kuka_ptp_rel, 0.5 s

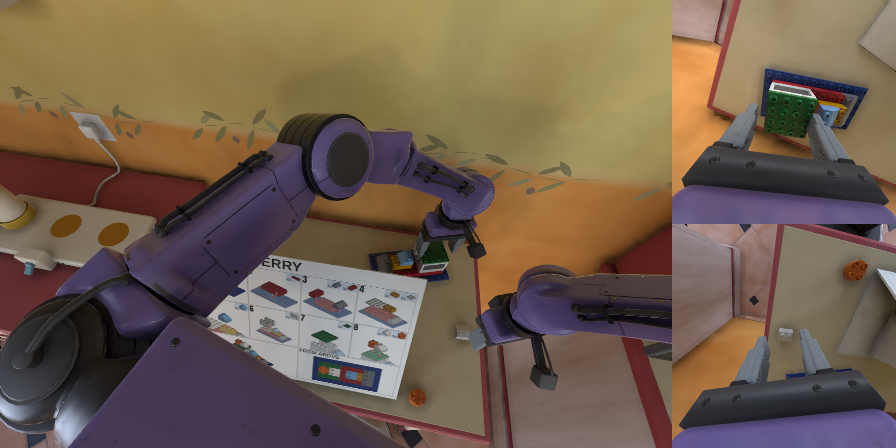R joints 129 21 27 123 -63 -40 46, 388 -156 123, 0 0 -100, -61 79 0, 44. L joints 103 -13 31 58 -20 -60 94, 562 -9 89, 0 0 -100, -56 83 0, 70. Torso joints 833. Base. Camera 114 32 738, 51 26 -82, 46 -89 0

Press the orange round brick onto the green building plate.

R: PTP_REL {A1 -1.91, A2 -3.04, A3 5.89, A4 8.92, A5 -12.65, A6 -1.05, A7 -13.83}
L: PTP_REL {A1 10.00, A2 6.28, A3 -0.27, A4 15.75, A5 -1.93, A6 5.30, A7 -0.47}
L: GRIP(64.7)
SET_torso({t1 1.1})
